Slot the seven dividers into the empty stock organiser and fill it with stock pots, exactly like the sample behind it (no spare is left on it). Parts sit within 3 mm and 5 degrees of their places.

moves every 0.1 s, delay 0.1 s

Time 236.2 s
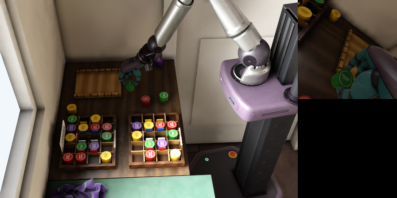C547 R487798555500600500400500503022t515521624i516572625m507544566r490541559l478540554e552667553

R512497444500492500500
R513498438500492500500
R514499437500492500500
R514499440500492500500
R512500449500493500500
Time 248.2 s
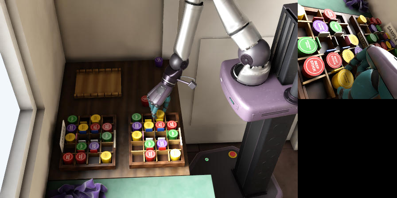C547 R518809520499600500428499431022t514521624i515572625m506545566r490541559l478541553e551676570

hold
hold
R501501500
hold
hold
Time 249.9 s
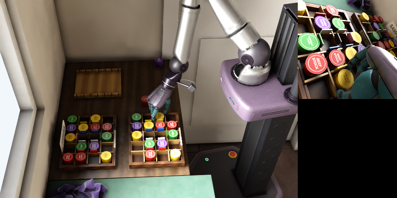C547 R518811520499600500427499431032t513514623i515578625m506545566r490541559l478541553e550677569

R500484501t500501500i499505500
R500478502500501500500i500500499m500499503r500500502l500500502
R498478508500503500500t501502500i500499500m500499505l500499504
R493485516500506499500m500500505
R486492527500510499500m500500504r500500502l501499503
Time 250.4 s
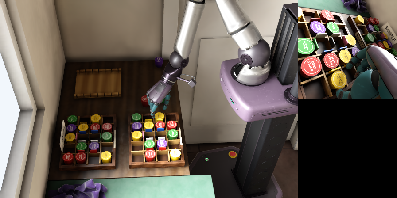C547 R517804522499600500426500433031t514516624i515579625m506544571r490541561l478540557e558672572

R480497538499514499500i500499500m500500503l501499503
R477499546499517500500r500500502l501500502
R475500550500519500500r500500502
R477504546500518500500m500500501
R480510538500515500500r500500502
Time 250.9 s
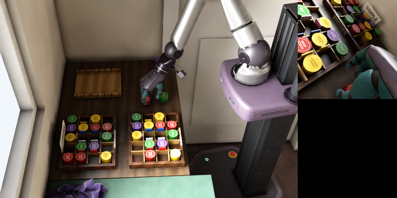C547 R507804540500600500412500452030t514516624i515578625m506544574r490541564l479539559e563674579

R486513528500511500500
R492514517
R496510508r500499501
R499506503
hold
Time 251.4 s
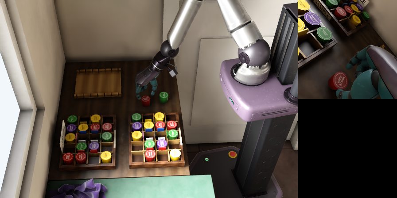C547 R503809548501600499408500461030t514516624i515578625m506544574r490541565l479539559e561678581

R501500500
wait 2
R501499500500501500500
R501500500
R501504499
R501508499500501501500
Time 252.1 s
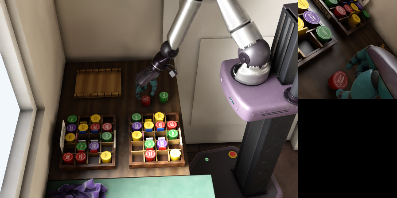C547 R503809548500600499408500462030t514516624i515578625m506544574r490540566l479539559e560678581

R501511499
R501511500
R501509499
R501506500
hold
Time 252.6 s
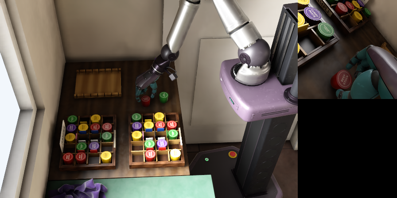C547 R503813547500600499407499463030t514516624i515578625m506544574r490540566l479539559e556680580

hold
hold
Rt501505501i500495500
hold
Ri500495500
Rt500505500i500494500
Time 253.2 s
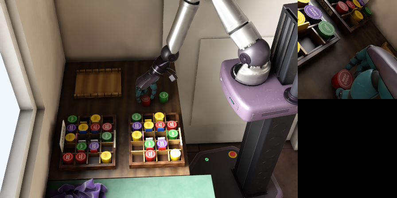C547 R503814547500600499407499463024t515520625i515574626m506544574r490540566l479539559e555681580

Rt500505500i500494500
Rt500503499i500497499
Rt501506498i501494498m500500498r500500498l500500498
Rm500500497r500500497
Rt500508499i501493499m500500497l500500497
R501497500t500507499m500500497r500500497
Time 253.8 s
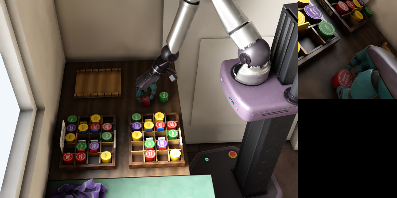C547 R503814547500600499407500463022t515521624i515572625m506544572r490540563l479539557e555681580

R501493500m500500497r500500497l500500498
R501487500m500500497l500501498
R501480499
R501469499m500500497r499501499l500501498
R501461497500502500500
